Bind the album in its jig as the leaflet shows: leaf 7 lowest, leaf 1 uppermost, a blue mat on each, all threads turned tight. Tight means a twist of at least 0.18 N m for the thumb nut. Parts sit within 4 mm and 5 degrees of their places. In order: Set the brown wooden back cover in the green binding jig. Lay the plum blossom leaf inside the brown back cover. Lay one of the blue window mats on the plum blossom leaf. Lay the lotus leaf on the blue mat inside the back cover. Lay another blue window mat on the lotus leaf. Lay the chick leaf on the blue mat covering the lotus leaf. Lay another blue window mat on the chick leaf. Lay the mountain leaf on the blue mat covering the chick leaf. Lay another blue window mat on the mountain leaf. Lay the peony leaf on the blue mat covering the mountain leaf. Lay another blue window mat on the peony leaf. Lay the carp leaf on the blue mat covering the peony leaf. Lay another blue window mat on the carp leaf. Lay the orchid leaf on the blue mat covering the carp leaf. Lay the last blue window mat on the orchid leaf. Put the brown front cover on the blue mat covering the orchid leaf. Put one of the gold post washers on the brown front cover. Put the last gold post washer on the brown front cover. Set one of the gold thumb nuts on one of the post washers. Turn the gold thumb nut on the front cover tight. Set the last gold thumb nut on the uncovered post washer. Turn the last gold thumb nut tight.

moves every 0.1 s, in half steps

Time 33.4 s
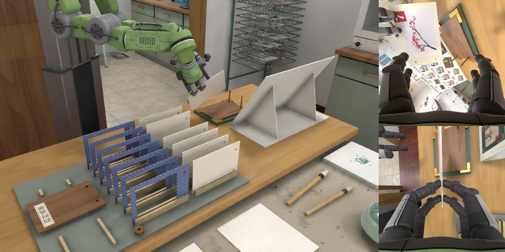C530 R508628549520583552555535424000t518494646i518507646m482507647r482494647e425571548 L518627591554553435518569571126t518574647i518426647m482426647r482574647e413588661

R466518615531504501500
R473514587525504500500
R482510556516502500500
R492504527
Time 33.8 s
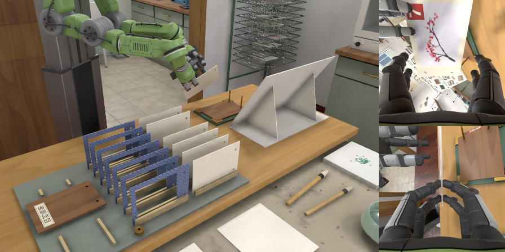C530 R503630568521573565552547429000t518494646i518507646m482507647r482494647e418575553 L518627591554553435518569571126t518574647i518426647m482426647r482574647e413588661

R496500507504500499500
R498498500
hold
hold
